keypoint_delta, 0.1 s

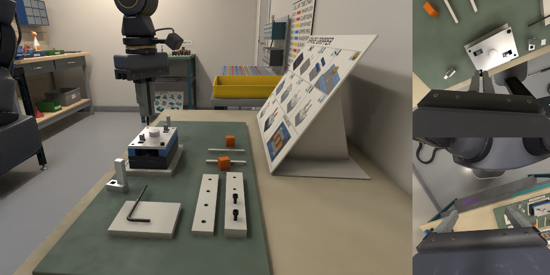R -372 -54 212, 0 100 0, 31 0 95, 110. L -134 152 574, 0 100 0, -59 0 -81, 7. Base. Camera 266, 0 36 93, 100 1 0

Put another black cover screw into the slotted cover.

R500500500500500500500500500 L496500504506499504495499494 B500500500
